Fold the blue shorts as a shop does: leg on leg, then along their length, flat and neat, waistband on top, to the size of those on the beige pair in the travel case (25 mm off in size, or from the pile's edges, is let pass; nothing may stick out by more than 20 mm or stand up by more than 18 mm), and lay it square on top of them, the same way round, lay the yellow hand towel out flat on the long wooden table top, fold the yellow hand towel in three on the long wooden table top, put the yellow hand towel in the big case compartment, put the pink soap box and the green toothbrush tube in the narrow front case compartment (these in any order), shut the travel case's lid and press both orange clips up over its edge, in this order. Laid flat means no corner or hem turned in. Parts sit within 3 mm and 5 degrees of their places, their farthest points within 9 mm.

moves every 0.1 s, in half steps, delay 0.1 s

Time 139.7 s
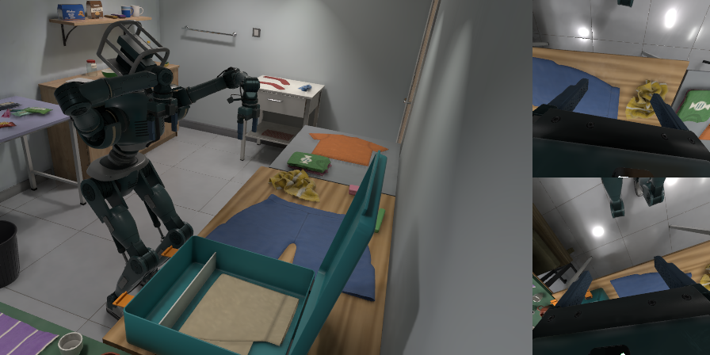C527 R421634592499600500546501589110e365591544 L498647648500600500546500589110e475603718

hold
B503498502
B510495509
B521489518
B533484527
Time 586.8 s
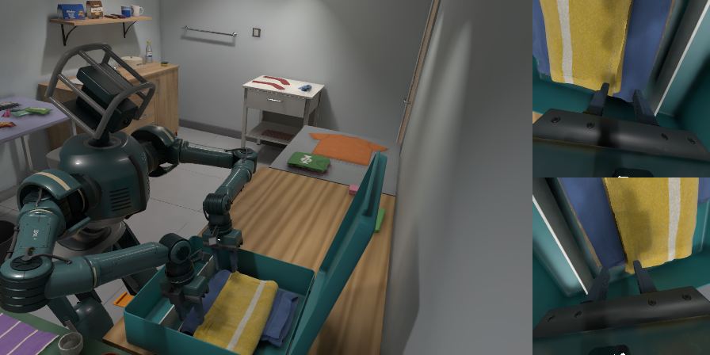C527 R474697434519598494592480466042e407630389 L493696486518598491408520535043e499641564

R492428502503500507500e495464504 L493430503503500507500
R496416502502500508500 L499416502503500507500
R498402503502500508500 L499400502503500507500
R497402501503500507504 L497402501503500507503
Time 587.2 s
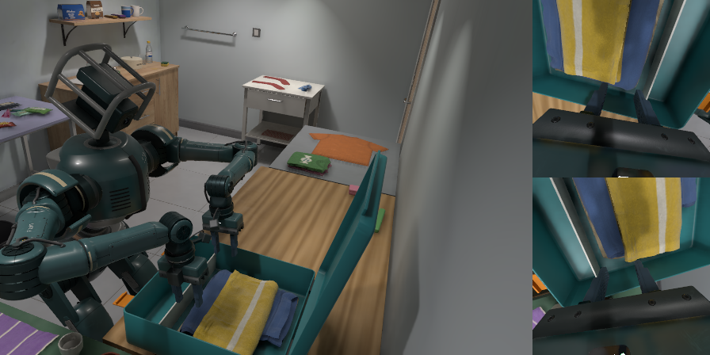C527 R472679435513599497593486466046e406623389 L491679487512599494407514535047e499634564

R497416501501500505500 L498418499501500505500
R499444502 L500446500
R500474500 L502474501
hold
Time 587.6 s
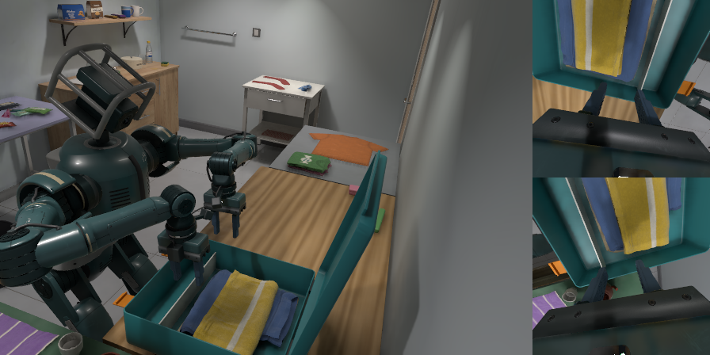C527 R472665435510599498593489465050e407617391 L491664487509599494407511535050e498625563

hold
hold
hold
B499502498
B498505496
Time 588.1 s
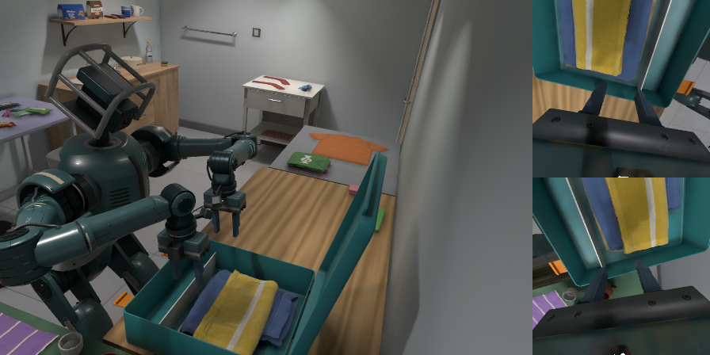C527 R472664435510599497593489465050e407617391 L491663487509599494407511535050e498625563

B496508494
R501500503 B495511492
B494513489
B493516487
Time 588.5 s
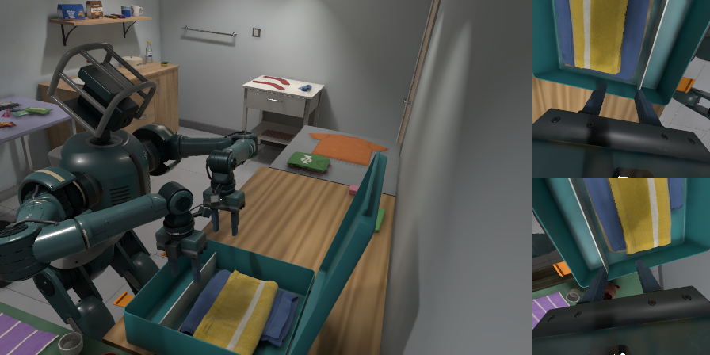C527 R470664437510599497592489463050e404617394 L490663489509599494408511537050e498625564

B492518486
B491520484
B491523482
B490525480
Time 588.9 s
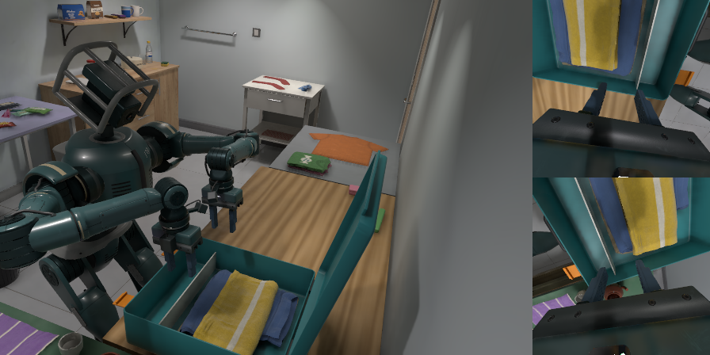C527 R466664442510599497591489459050e399617401 L488663493509599494409511541050e500625567

B488527478
B487529477
B487532475
B486533474
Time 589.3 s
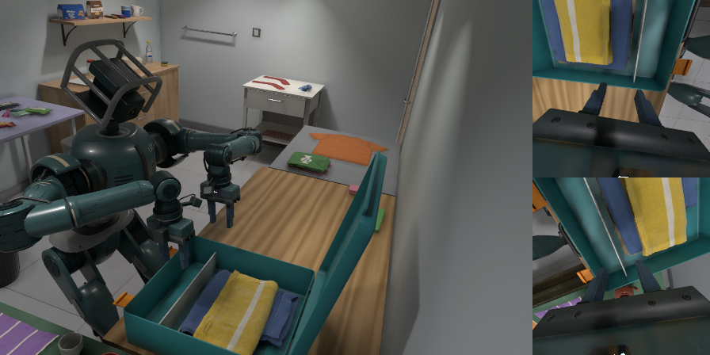C527 R461664449510599496588489454050e391617413 L486663498509599493412511546050e502625573

B485535472
B485536471
B484538470
B484539470
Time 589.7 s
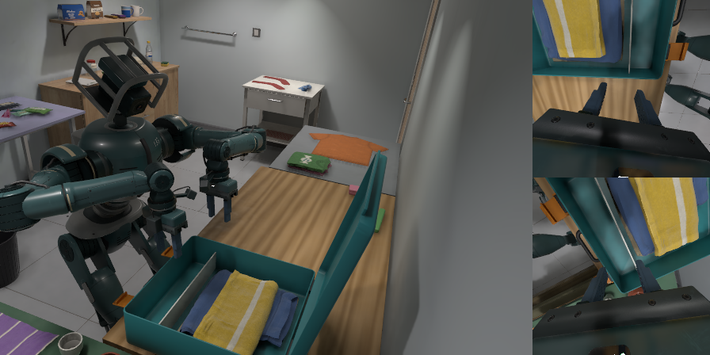C527 R455664459510599495584489447050e383617429 L484663506508599493416511553050e506625579

B483540469
B483540468
B483541467
B483542467
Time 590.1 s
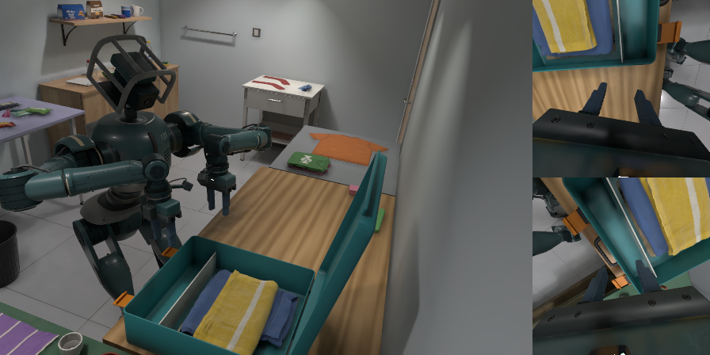C527 R448664473509599494579489439050e374617448 L482663517507599492422511561050e510625586

B482543467
B482542467
B482542466
B483542466
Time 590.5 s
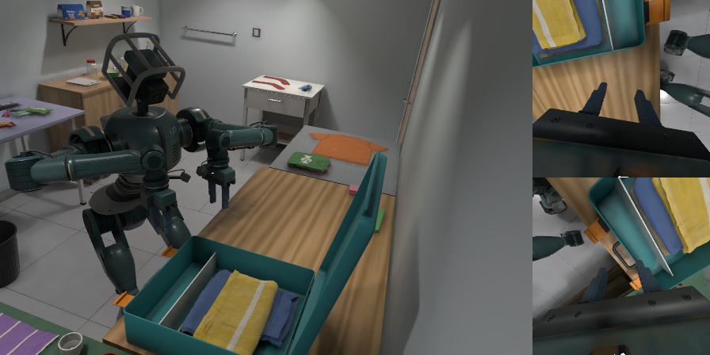C527 R443664487509599494572489432050e367617469 L481663527506599491428511568050e516625593

B483542467
B483541468
B483541468
B483540469
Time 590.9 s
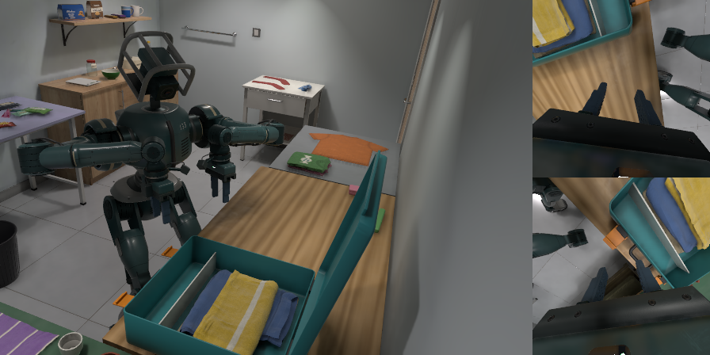C527 R440664500508599493565489425050e362617490 L482663537506599491435511575050e523625599

B484539469
B485537470
B485536471
B485534473
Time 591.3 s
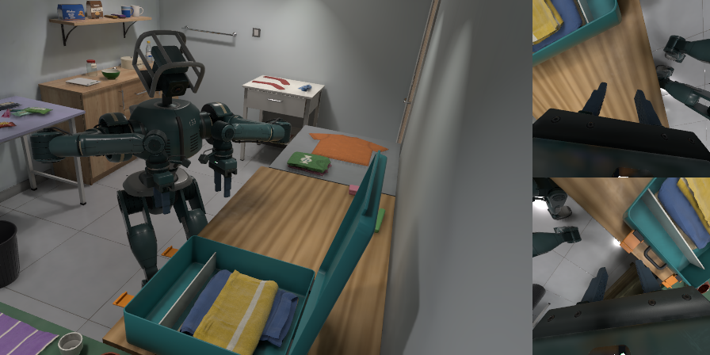C527 R438664513507599492558489420050e360617510 L483663546505599490442511581050e529625605

B486532475
B487531476
B488529477
B488527478
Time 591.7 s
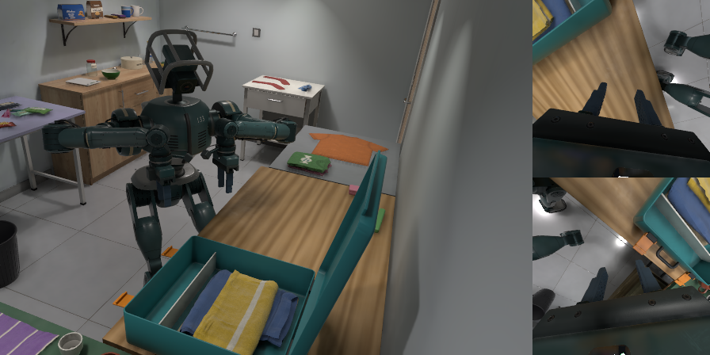C527 R437664524507599492552489416050e359617527 L484663554504599490448511585050e535625609

B489525480
B490522482
B492520485
B493517486
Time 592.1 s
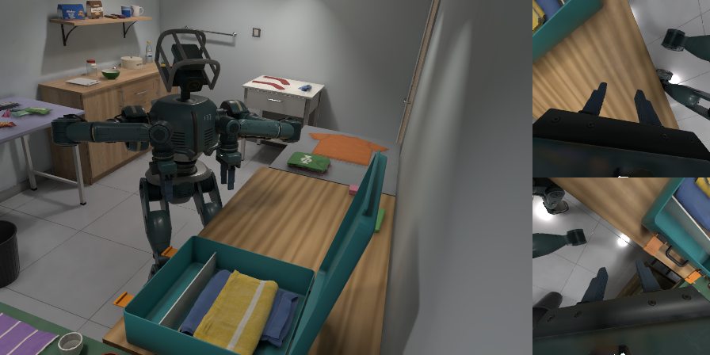C527 R437664532506599491548489413050e359617541 L485663559503599490452511587050e540625612

B493515488
B494513490
B496510492
B497507494
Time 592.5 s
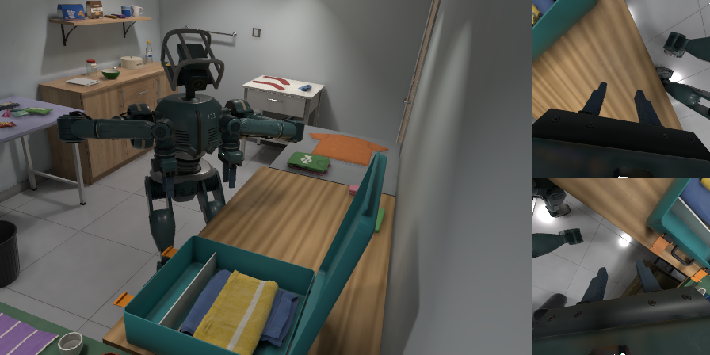C527 R437664537506599491545489411050e359617549 L486663562503599490455511589050e543625613

B498504497
hold
hold
hold
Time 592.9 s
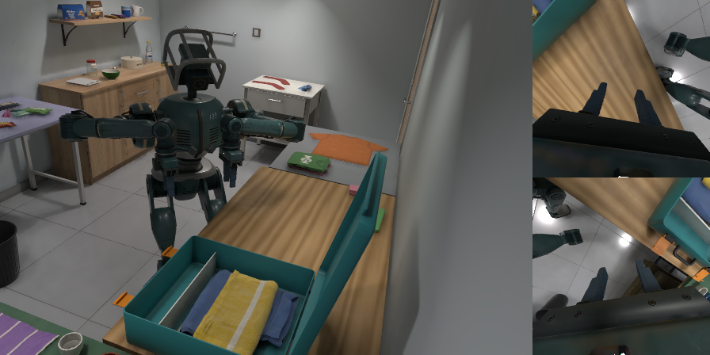C527 R437664539506599491544489411050e360617551 L487663564503599489456511589050e544625614

hold
hold
L519500511500498500503
L542502523500494500506
L572504539502490501500
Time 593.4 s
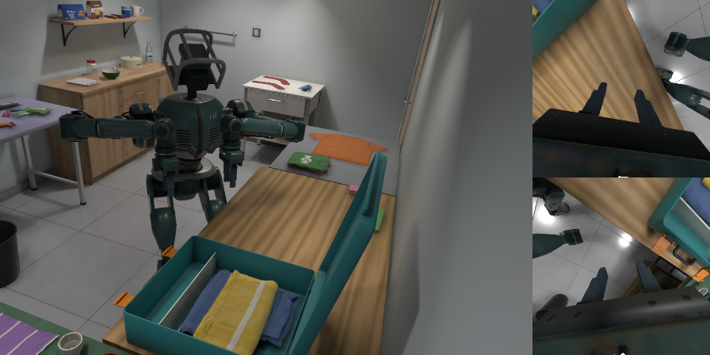C527 R437664539506599491544489411050e360617551 L488663564503599490456511589050e545625615

L589506550502486501504
L595506556502486501500
L594508557503486499503
L596508558503486499500
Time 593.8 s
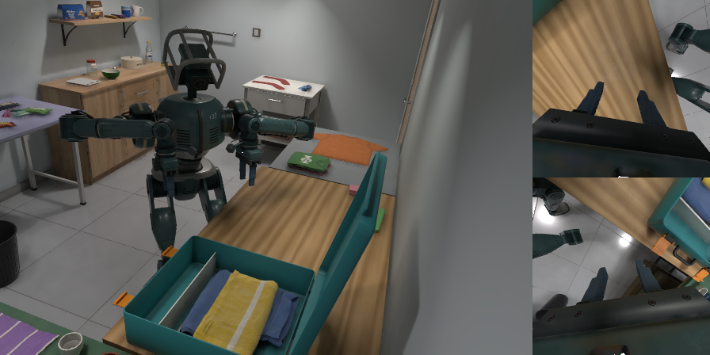C527 R437664539506599491544489411050e360617551 L505664574503599490448510585060e557628629

L597510557503486499504
L596510558503486499500
L594510557503486499504
L594510557501486498500
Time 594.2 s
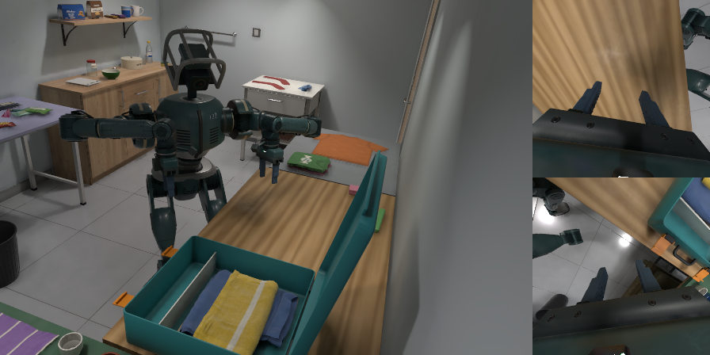C527 R437664539506599491544489411050e360617551 L525667586504600492440509580067e566631648

L593512559501486498504
L592514561503486499500
L593514559503486499503
L593514559502484501500
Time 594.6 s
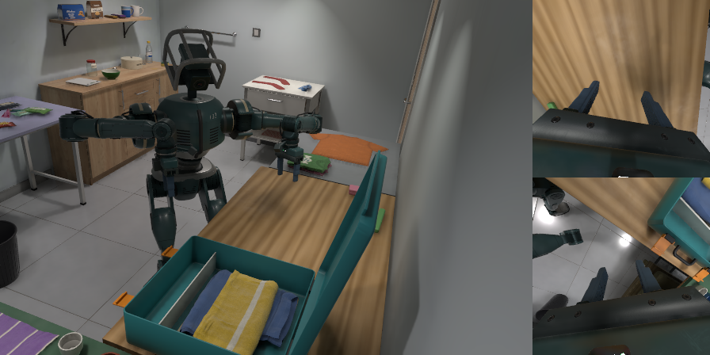C527 R437664539506599491544489411050e360617551 L544669598505600494432508573075e569634669

L592514561500484500504
L591514562501486498500
L589514561503486499505
L591514562503486502500
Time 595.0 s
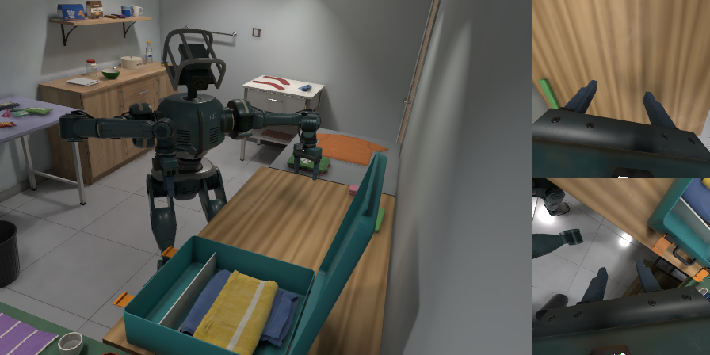C527 R437664539506599491544489411050e360617551 L564672611505600495425507565082e568636686

L589516566503486502505
L588518568502486501500
L588518568502484501504
L588520570502484501500
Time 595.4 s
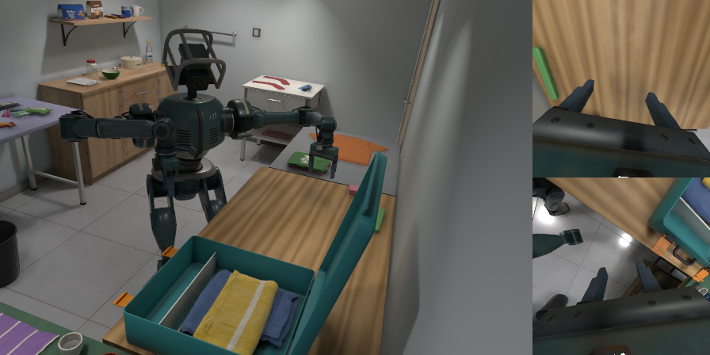C527 R437664539506599491544489411050e360617551 L582675624504600497418505558092e564636698

L588520570502486501505
L587522569502486501500
L586524567502486501504
L585528564502486501500
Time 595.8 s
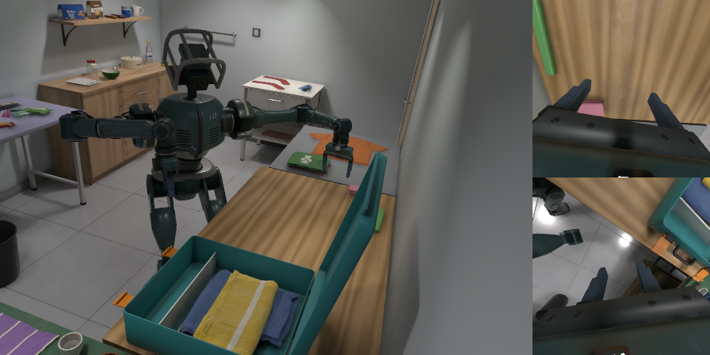C527 R437664539506599491544489411050e360617551 L600680639502600498413503548101e562635704

L585528564502484501505
L585530561502484501500
L582534557503486502500
L584544551502486501500
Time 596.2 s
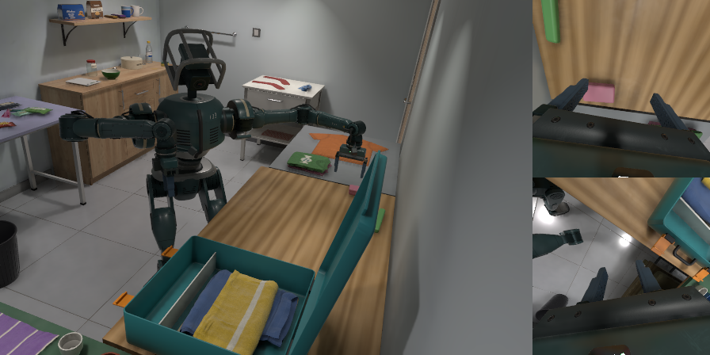C527 R437664539506599491544489411050e360617551 L618686652500600499408501538110e562636703

L581552545501488498500
L565548535501490498500
Re500502500 L545538525501492498500e513506456
L524520510
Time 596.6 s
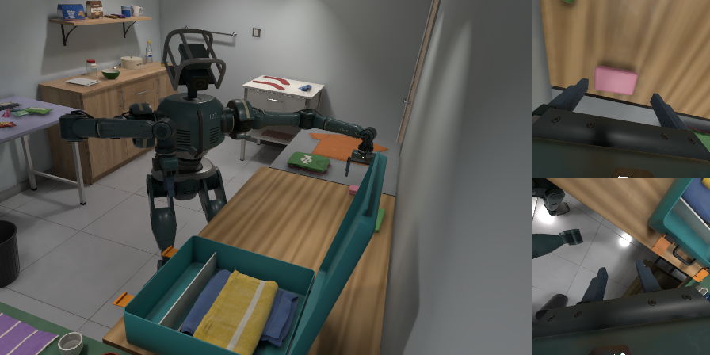C527 R437664539506599491544489411050e360617551 L634695662500600500405500530110e566638693

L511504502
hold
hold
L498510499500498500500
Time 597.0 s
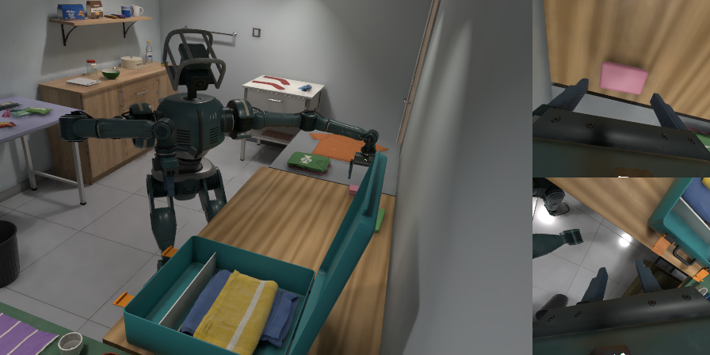C527 R437664539506599491544489411050e360617551 L637698664500600500404500528110e567639690

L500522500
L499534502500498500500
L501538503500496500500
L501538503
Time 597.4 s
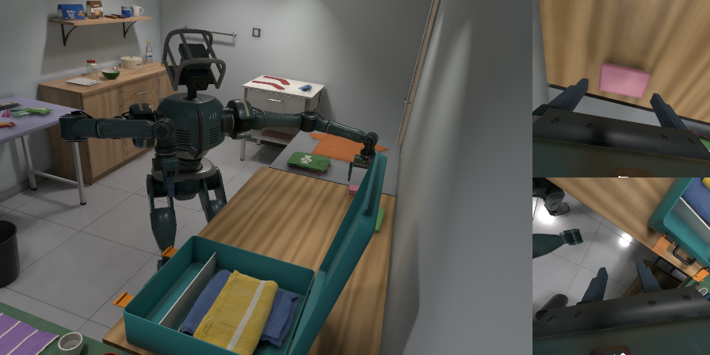C527 R437664539506599491544489411050e360617551 L637702664500600500404500527110e567639690

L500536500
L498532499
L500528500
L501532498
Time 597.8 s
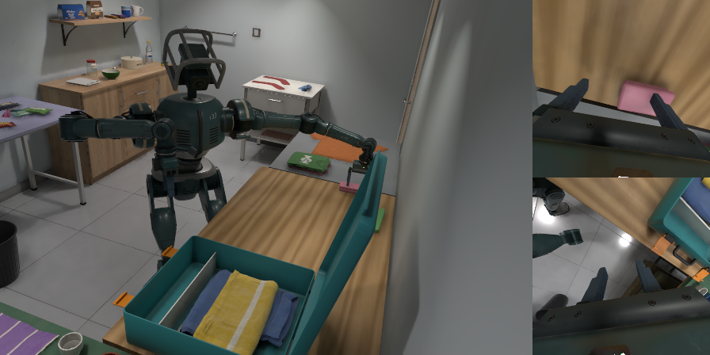C527 R437664539506599491544489411050e360617551 L637708664500600500403500526109e567641688

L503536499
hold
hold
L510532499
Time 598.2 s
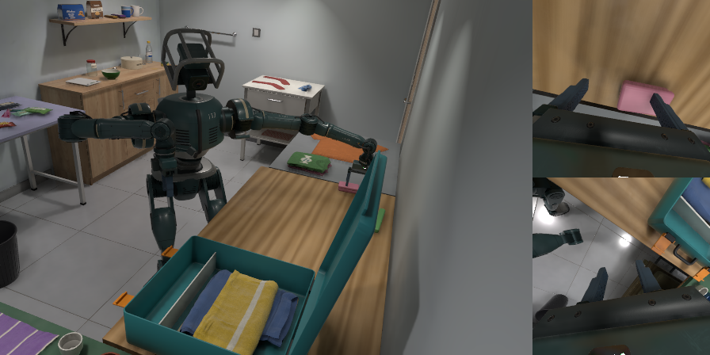C527 R436664539506599491544489411050e360617551 L636708664497600500403497526109e568642685

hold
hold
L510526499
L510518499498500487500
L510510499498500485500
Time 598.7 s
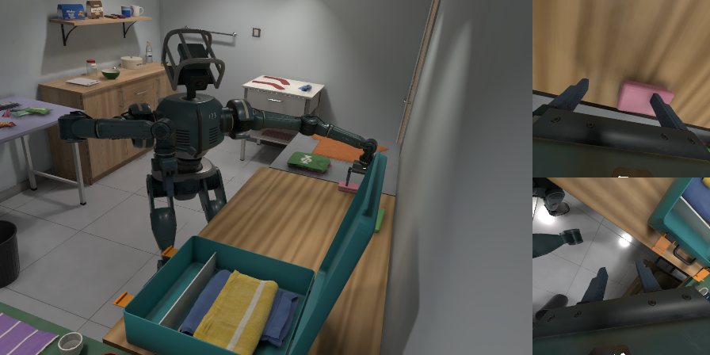C527 R437664539506599491544489411050e360617551 L636708664496600501403496526109e568642685

L507502500497502482500
L496500502
L481498507
L468500511
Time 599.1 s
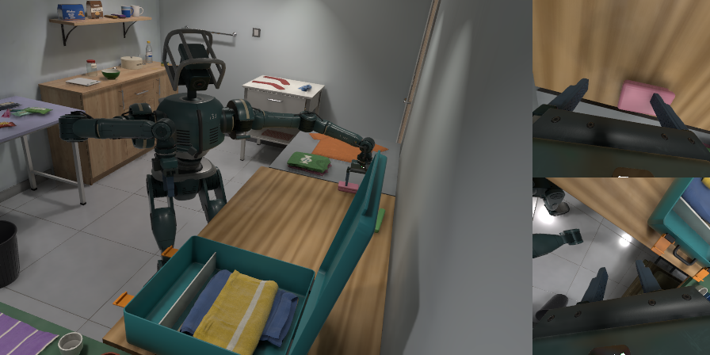C527 R437664539506599491544489411050e360617551 L635707664502600500404502526110e566640692

L459502513
L460504511
L466506510
L476508509
